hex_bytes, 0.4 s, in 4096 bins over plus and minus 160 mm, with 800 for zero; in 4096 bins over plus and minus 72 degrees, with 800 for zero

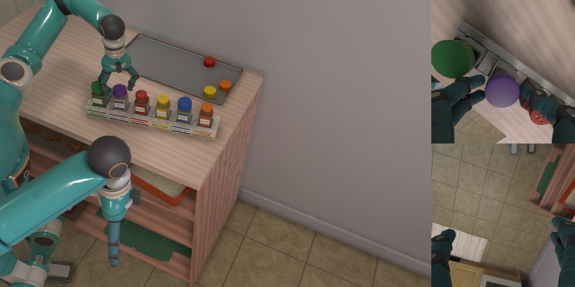R -133 797 440, 0 100 0, 5 0 100, 126, tips 0 -75 146, 12 74 147, -12 74 147. L -237 950 1028, 0 100 0, 93 0 36, 48, tips 0 33 145, 12 -32 147, -12 -32 146. Base. Camera 1947, 6 76 65, 100 -8 0

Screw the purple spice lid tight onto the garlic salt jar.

800800800800800800000800800800800800800800800800800800800800800862B3B8007BD80080083B800800839800800800800
